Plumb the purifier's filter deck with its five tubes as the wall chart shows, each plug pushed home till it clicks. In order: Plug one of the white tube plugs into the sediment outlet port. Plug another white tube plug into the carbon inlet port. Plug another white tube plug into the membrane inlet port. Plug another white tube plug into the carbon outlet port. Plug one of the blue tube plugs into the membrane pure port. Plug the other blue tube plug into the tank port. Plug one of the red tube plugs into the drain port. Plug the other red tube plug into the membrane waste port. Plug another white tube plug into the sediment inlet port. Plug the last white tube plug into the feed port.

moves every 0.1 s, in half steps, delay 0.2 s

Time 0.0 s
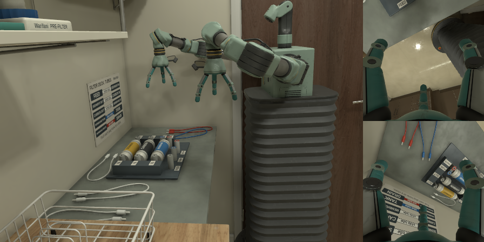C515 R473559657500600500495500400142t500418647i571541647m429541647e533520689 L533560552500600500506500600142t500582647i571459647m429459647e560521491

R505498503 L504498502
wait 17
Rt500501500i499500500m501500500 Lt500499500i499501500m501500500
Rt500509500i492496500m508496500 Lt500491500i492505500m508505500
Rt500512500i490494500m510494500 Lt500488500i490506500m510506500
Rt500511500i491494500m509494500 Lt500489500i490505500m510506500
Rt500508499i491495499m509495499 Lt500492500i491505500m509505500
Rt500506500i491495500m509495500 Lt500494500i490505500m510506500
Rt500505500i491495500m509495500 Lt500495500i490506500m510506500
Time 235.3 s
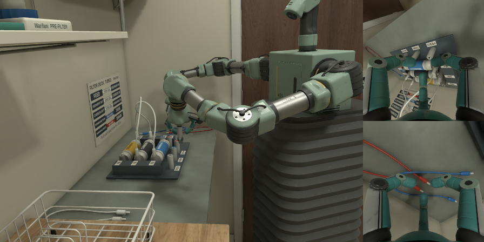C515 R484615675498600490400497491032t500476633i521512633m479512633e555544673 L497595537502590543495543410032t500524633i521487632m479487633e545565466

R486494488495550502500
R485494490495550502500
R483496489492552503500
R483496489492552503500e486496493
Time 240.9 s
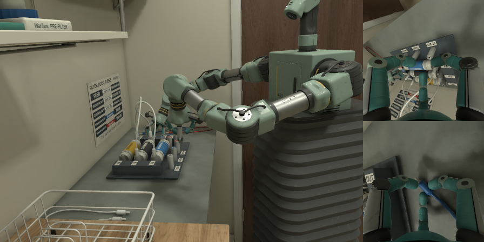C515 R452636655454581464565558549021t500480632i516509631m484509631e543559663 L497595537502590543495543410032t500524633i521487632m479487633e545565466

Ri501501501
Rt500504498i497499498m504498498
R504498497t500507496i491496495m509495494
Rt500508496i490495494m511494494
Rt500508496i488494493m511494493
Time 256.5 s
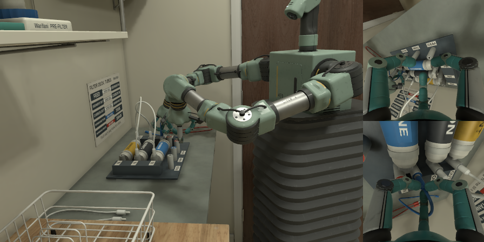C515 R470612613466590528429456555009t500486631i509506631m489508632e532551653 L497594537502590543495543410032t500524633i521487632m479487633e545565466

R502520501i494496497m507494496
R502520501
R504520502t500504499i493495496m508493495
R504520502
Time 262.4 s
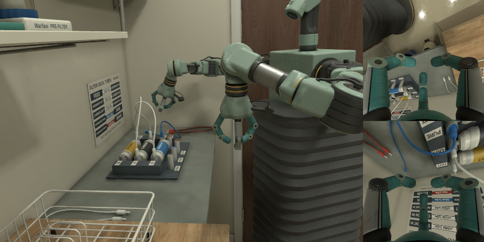C515 R469587632462587532418484445033t500475632i521512632m479512633e541543663 L539576454500600508494508401032t500524633i521487632m479487633e589541408

R482502554524456488500 L559492393489500499500
R480502553524456488500 L553492406
R482504554522456487500 L544494423
R479506554522456487500 L535496439
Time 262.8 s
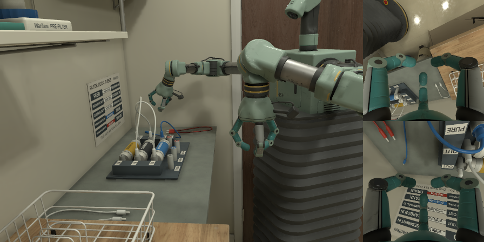C515 R466588640460585533433497426033t500475632i521512632m479512633e544544665 L548575436500600502494502400032t500524633i521487632m479487633e605537402

R478506556522456487500 L523498460
R478508556524456488500
R480512557524456488500
R480514557524456488500
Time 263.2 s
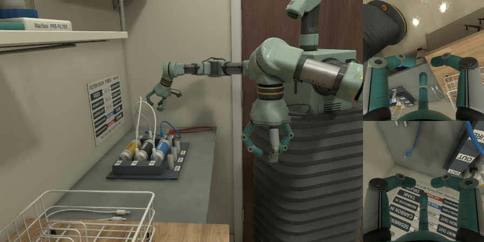C515 R462589649459585534452511413033t500475632i521512632m479512633e546545667 L553575426500600501494501400032t500524633i521487632m479487633e615536400

R481516555525456486500
R481516555525458486500
R479518554525458486500
R480520553525458486500
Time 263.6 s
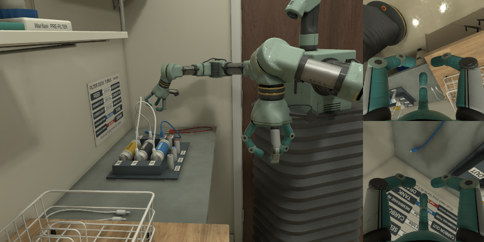C515 R459592657457583535475526407033t500475632i521512632m479512633e548546668 L553575425501600501494501400032t500524633i521487632m479487633e616536399

R480524553525458486500
R480526553525458486500
R480530553527458487500
R481532551527458487500
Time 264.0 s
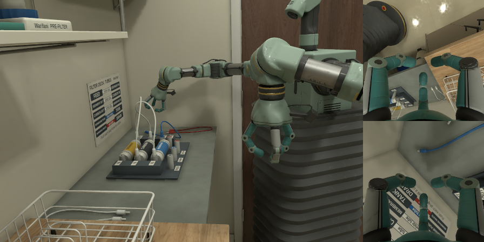C515 R455595666456582536499539408033t500475632i521512632m479512633e548547669 L553575425500600501494501400032t500524633i521487632m479487633e616536399

R482534549527458487500
R482538549526458484500
R482542549526458484500
R483546547526458484500
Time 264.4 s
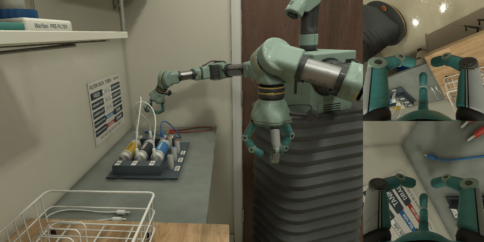C515 R452601674454581537522551417033t500475632i521512632m479512633e548548668 L553575426500600501494501400032t500524633i521487632m479487633e616536399

R484550545528458485500
R483554543528458485500
R484558539527460487500
R486562536525462486500
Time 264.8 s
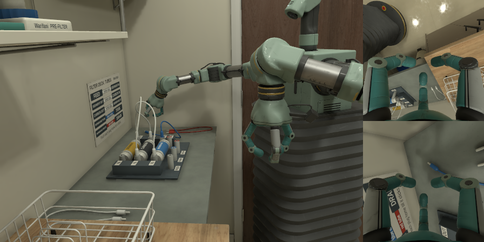C515 R448610682453580538547559434033t500475632i521512632m479512633e546552666 L553575426500600501494501400032t500524633i521487632m479487633e616536399

R486566531521472490500
R486570527514482494500
R489566521508490497500
R493558514
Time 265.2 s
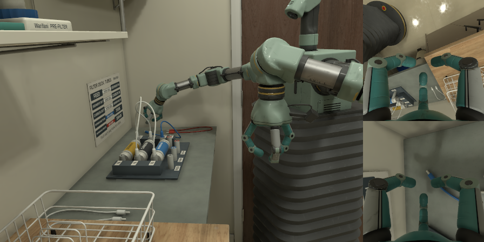C515 R446620688451578539561562451033t500475632i521512632m479512633e543557663 L553575426500600501494501400032t500524633i521487632m479487633e616536399

R495538509
R500520504
hold
hold
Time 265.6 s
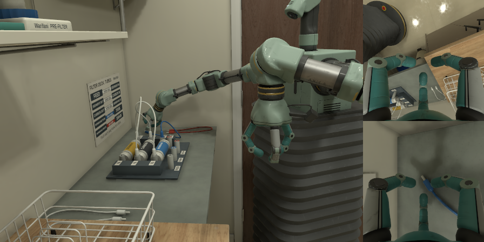C515 R444628690451578539562562453033t500475632i521512632m479512633e541560660 L553575426501600501494501400032t500524633i521487632m479487633e616536399

hold
R493512496t500504500i497498500m503498500
R483528494499500502500t500502499i498499499m503498498
R481538493t500505498i493496497m507495496
R488538494t500500499i499500500m501499500
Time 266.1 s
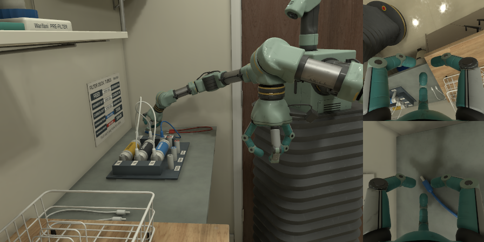C515 R444629690451578539562563453030t500477632i520511632m480512633e539562658 L553575426500600501494501400032t500524633i521487632m479487633e616536399

R495528497t500504498i494497497m506497497
R501516498t500500502i501501502m498501502
Rt500502500i496498499m504498499
Rt500499502i503502503m497502503
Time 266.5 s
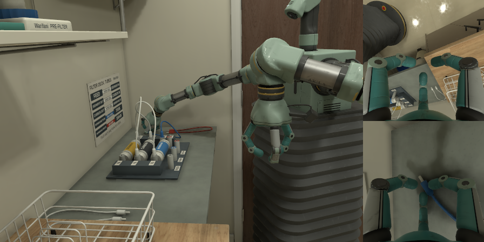C515 R441635689450578538562563453022t500479631i516509631m484509631e536565653 L553575425501600501494501400032t500524633i521487632m479487633e616536399

Rm497502502
R503500499i502501502m498502502
Rt500502499i498499499m503499499
R503502499t500505497i494497496m507497496
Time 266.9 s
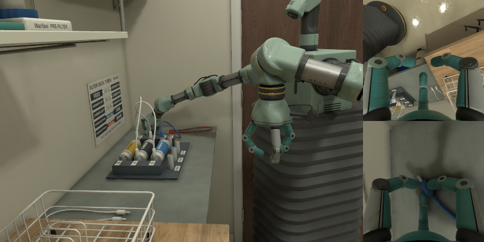C515 R441636689450578538562563453021t500480632i516509632m484509632e536566653 L553575425500600501494501400032t500524633i521487632m479487633e616536399

Rt500501500i500501501m500501501
Rm498502502
Rt500502502
Rt500504501
